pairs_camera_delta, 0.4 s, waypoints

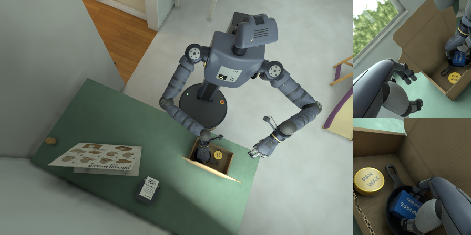R 180 255 1150, -5 28 96, 10 96 -28, 44, tips 15 16 125, 24 75 126, 6 75 126, -10 43 57, -22 42 52. L 433 187 971, -20 42 89, 65 -62 44, 39, tips 15 -20 124, 24 -74 125, 6 -74 125, -10 -41 66, -21 -40 59. Base. Camera 1981, 5 -28 -96

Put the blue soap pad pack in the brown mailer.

R: position x=+0 y=-1 z=-2 rotation rx=-0.1 ry=-0.1 rz=+0.0 grip=+4 thumb thumb_x=+0 thumb_y=-3 thumb_z=+0 index index_x=+0 index_y=+2 index_z=+0 middle middle_x=+0 middle_y=+2 middle_z=+0 ring ring_x=+0 ring_y=+0 ring_z=+0 little little_x=+0 little_y=+0 little_z=+1 | L: position x=-65 y=+8 z=-49 rotation rx=+4.6 ry=+1.0 rz=-7.3 grip=+3 thumb thumb_x=+0 thumb_y=+2 thumb_z=+0 index index_x=+0 index_y=-2 index_z=+0 middle middle_x=+1 middle_y=-1 middle_z=+0 ring ring_x=+0 ring_y=+0 ring_z=+0 little little_x=+0 little_y=+0 little_z=-1 | base forward=+0 left=+0 turn_left=+0.0
